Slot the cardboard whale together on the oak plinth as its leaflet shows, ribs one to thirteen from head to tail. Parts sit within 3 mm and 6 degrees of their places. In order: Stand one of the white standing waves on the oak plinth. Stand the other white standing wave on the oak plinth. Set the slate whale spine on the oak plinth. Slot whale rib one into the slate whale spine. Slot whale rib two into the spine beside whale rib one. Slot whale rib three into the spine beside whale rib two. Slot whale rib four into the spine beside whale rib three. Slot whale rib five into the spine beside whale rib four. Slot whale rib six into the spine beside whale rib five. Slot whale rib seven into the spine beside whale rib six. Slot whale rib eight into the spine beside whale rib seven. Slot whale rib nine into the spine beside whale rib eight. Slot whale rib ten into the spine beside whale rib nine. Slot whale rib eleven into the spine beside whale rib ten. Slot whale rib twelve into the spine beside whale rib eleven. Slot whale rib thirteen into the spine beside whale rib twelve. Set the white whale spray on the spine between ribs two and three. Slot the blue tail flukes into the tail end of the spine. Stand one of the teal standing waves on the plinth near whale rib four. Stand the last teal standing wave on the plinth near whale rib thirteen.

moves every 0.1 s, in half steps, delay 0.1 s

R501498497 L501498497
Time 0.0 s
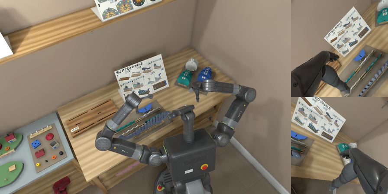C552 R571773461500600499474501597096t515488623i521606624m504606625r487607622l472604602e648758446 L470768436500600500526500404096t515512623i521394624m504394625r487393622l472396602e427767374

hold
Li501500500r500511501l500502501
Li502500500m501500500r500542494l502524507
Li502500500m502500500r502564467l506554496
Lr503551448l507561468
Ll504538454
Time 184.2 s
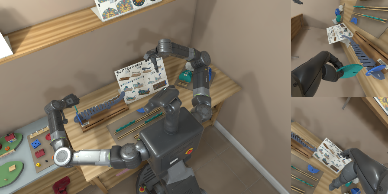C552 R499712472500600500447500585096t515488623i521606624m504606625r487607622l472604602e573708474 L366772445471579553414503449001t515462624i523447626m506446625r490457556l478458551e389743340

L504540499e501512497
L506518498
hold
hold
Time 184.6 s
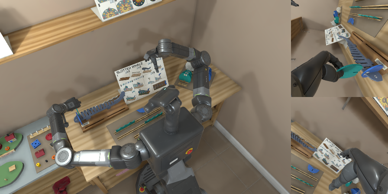C552 R499712471500600500447500585096t515488623i521606624m504606625r487607622l472604602e573708474 L366778445471579555414503450001t515462624i523447626m506446625r490457556l478458551e390745340

hold
hold
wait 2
L504496499
L506494498
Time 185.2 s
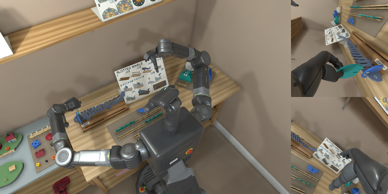C552 R499712472500600500447500585096t515488623i521606624m504606625r487607622l472604602e573708474 L366778445471579555414503450001t515462624i523447626m506446625r490457556l478458551e390745340

hold
hold
hold
L509502490507496495500
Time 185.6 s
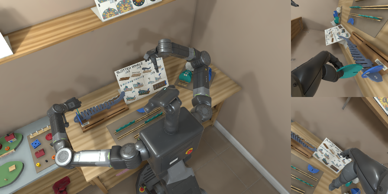C552 R499712472500600500447500585096t515488623i521606624m504606625r487607622l472604602e573708474 L366778445471579555414503450001t515462624i523447626m506446625r490457556l478458551e390745339

L515508483514494492500
L513512482512494493500t503484495i498511496
L508512493
L504518500502500499500
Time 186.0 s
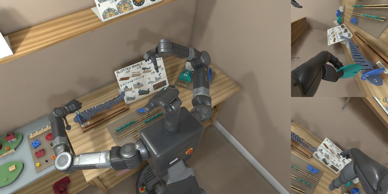C552 R499712471500600500447500585096t515488623i521606624m504606625r487607622l472604602e573708474 L368779442472576559416510447001t515463624i524448626m506446625r490457556l478458551e390747334

L503524503
L503518501
hold
hold
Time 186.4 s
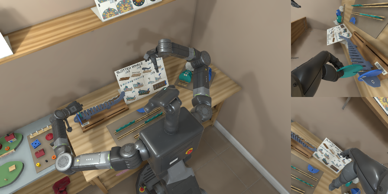C552 R499712472500600500447500585096t515488623i521606624m504606625r487607622l472604602e573708474 L368784443473576559416510447001t515463624i524448626m506446625r490457556l478458551e390748334

hold
L503520501
L501544502497500499500
L501560504
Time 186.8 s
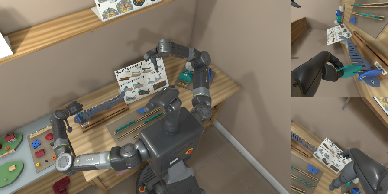C552 R499712472500600500447500585096t515488623i521606624m504606625r487607622l472604602e573708474 L368786443473576559416510447001t515463624i524448626m506446625r490457556l478458551e390750335

L499558503
L501560502e504520509
L501558502e502516512
L499540503497500499500e503514514
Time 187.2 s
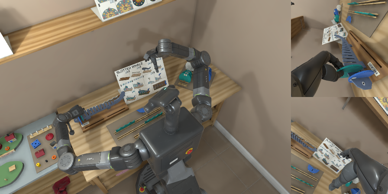C552 R499712472500600500447500585096t515488623i521606624m504606625r487607622l472604602e573708474 L368797444473577558416510447001t515463624i524448626m506446625r490457556l478458551e391754336

L500524504495500498500e503510518
L498512507494500496500
L498510507494500496500
L500506506
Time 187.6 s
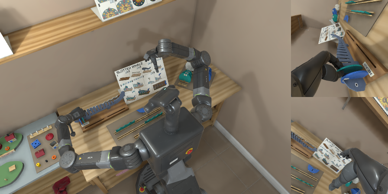C552 R499712472500600500447500585096t515488623i521606624m504606625r487607622l472604602e573708474 L367804444474579556416510447001t515463624i524448626m506446625r490457556l478458551e392756339

hold
hold
Lt504483494i497511495m500507497
hold
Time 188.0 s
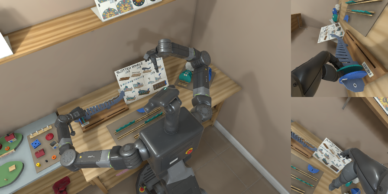C552 R499712472500600500447500585096t515488623i521606624m504606625r487607622l472604602e573708474 L367805445475580555416511447001t515463624i524448626m506446625r490457556l478458551e392756341

hold
L502494499t502492497i498506498m500503498
L504490499499500498500t499500500i500500501m499500500
L504482500t500501500i500499500m500499500
L507474502t500501500i500499500m500498500
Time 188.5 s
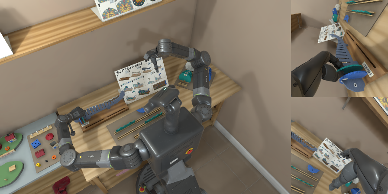C552 R499712472500600500447500585096t515488623i521606624m504606625r487607622l472604602e573708474 L367804445476580555416511447003t515464625i524447626m506445625r490457556l478458551e392756341

L508466499t500502500i500497500m500498500
L509460496t500502500i500497500m500497500
L506456498497496499500t500507499i499489499m500492500r500501502l500501503
L503452501492490497500t500505500m500494500r500502506
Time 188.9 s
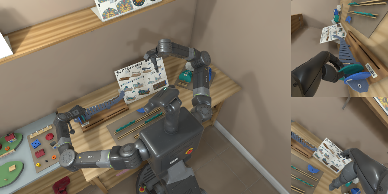C552 R499712472500600500447500585096t515488623i521606624m504606625r487607622l472604602e573708474 L368798445476580555416511447009t515467625i524444626m506442625r490457556l478458551e391753340

L497436510484476491500t500503500i500494500r500501505l501502506
L491422516477464485500m500499500r500501503l500501503e492448524
L487414522474454478500r500500502l500500503e494438534
L486414525473450474500r500500502l500500502
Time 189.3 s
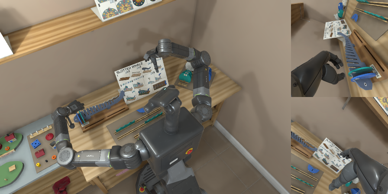C552 R499712472500600500447500585096t515488623i521606624m504606625r487607622l472604602e573708474 L366786447474588540428510432019t515471625i524436626m506437625r490459562l478460556e390744344

L485416523474448471500i500500499r500500502
L483418524476446471500r500500502
L482422520479446467500r500500502l501500501
L483422522483448466500
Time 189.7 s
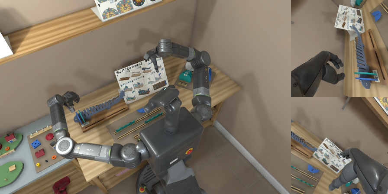C552 R499712472500600500447500585096t515488623i521606624m504606625r487607622l472604602e573708474 L363771451482597516458507409019t515471625i524436625m506437625r490459564l478460558e391733354

L484426519487450466500r500501501
L485432517490454468500r500501501l500501501
L487448511493464475500
L492464507496476484500
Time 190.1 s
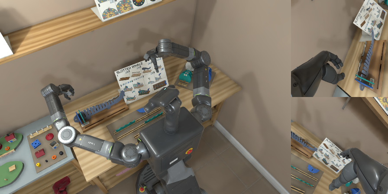C552 R499712472500600500447500585096t515488623i521606624m504606625r487607622l472604602e573708474 L360757454503600505491505400019t515471625i524436625m506437625r490460566l479461559e394726365

L497480503499488492500
hold
L502496499500500500500
L504498499
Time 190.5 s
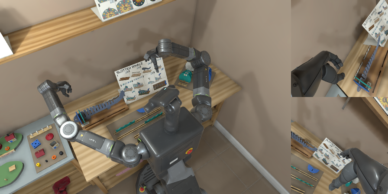C552 R499712472500600500447500585096t515488623i521606624m504606625r487607622l472604602e573708474 L359754455508600504499504400019t515471625i524436625m506437625r490460566l479461560e395725367

hold
hold
B500497496
B501490486
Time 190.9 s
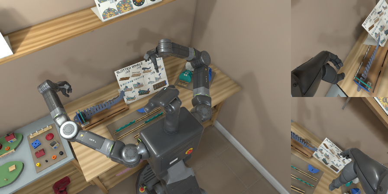C552 R499712472500600500447500585096t515488623i521606624m504606625r487607622l472604602e573708474 L359754455508600504499504400019t515471625i524436625m506437625r490460566l479461560e395725367

B501479471
B501468455
B501459443
B501453434
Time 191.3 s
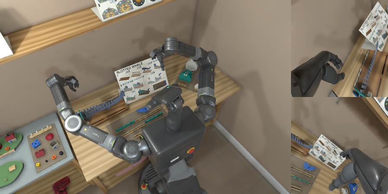C552 R518712479501600500456500590096t515488623i521606624m504606625r487607622l472604602e598709474 L377754476508600503489504401019t515471625i524436625m506437625r490460566l479461560e407725390

B500450429
B500449428
B500451431
B500455436
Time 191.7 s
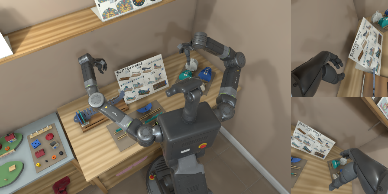C552 R561712488500600500475500597096t515488623i521606624m504606625r487607622l472604602e637708466 L423754514508600501469504405019t515471625i524436625m506437625r490460566l479461560e433725423

B501463446
B501471459
B501482475
B501492488
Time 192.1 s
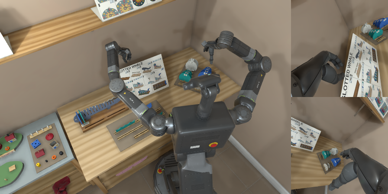C552 R592713488499600500490500599096t515488623i521606624m504606625r487607622l472604602e659708458 L459754535508600500455503411019t515471625i524436625m506437625r490460566l479461560e452725441

B503494489
B508487478
B513476462
B518467447
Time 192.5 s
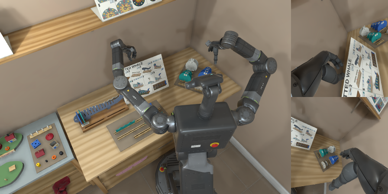C552 R598712488501600500495500600096t515488623i521606624m504606625r487607622l472604602e669708455 L467754541509600500451505413019t515471625i524436625m506437625r490460566l479461560e462725451

B521460437
B523456431
B524454427
B524456428
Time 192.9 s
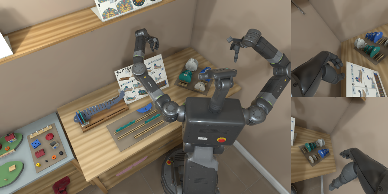C552 R638713491499600499514501599096t515488623i521606624m504606625r487607622l472604602e699709443 L520754568508600498435504424019t515471625i524436625m506437625r490460566l479461560e495725481

B522459433
B519464441
B515471452
B511479466
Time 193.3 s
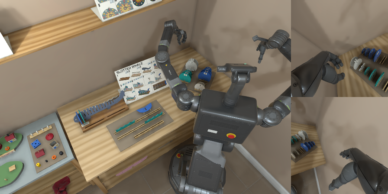C552 R673713485500600500532500595096t515488623i521606624m504606625r487607622l472604602e722708427 L571754583507600496422504438019t515471625i524436625m506437625r490460566l479461560e527725501

B506489483
hold
hold
hold
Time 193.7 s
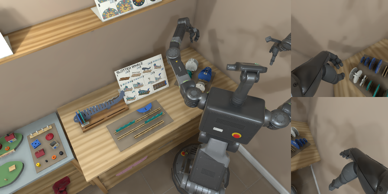C552 R681712482500600500537500593096t515488623i521606624m504606625r487607622l472604602e726708425 L584754584507600496419504441019t515471625i524436625m506437625r490460566l479461560e533725503

hold
hold
hold
hold
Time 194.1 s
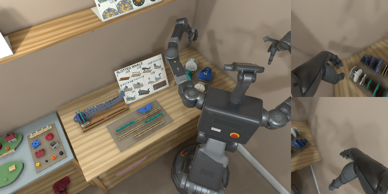C552 R680712482500600500537500593096t515488623i521606624m504606625r487607622l472604602e726708424 L583754585508600496419504441019t515471625i524436625m506437625r490460566l479461560e534725503

hold
hold
R499504498e499514509 L501504497e506518504
R502520499e499530513 L504520499e510552509
